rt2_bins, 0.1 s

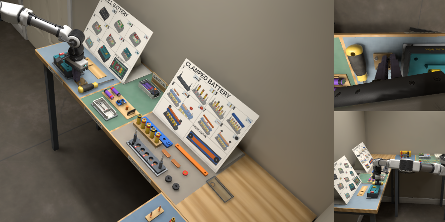R 799 -93 25, -1 -1 -100, -21 98 -1, 8. Base. Camera 144 -1223 1111, 56 46 -69, 74 -65 17

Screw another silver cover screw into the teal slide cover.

0 128 128 136 128 128 128 255 128 128 128
